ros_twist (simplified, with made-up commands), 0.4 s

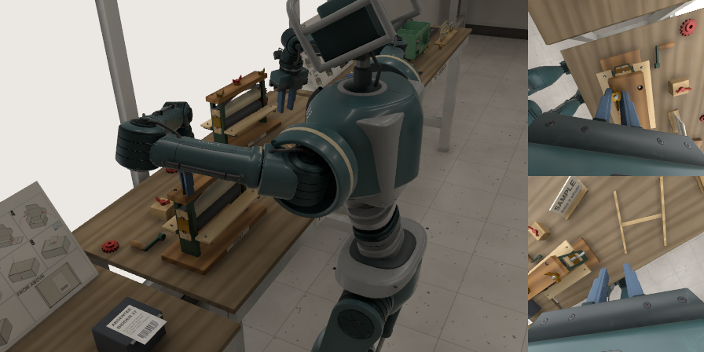R 394 -320 306, 17 0 -99, -36 -93 -7, 28. L 453 102 239, -1 0 -100, 89 -46 0, 16. Base. Camera -362 1021 986, 46 -73 -51, -86 -51 -5

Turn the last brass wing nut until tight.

right_twist: {linear: {x: 0.000, y: 0.000, z: 0.000}, angular: {x: 0.00, y: 0.00, z: 0.00}}
right_gripper: {position: 0.028}
left_twist: {linear: {x: 0.000, y: -0.001, z: 0.000}, angular: {x: -0.01, y: 0.01, z: -2.21}}
left_gripper: {position: 0.000}
cmd_vel: {linear: {x: 0.000, y: 0.000}, angular: {z: 0.000}}
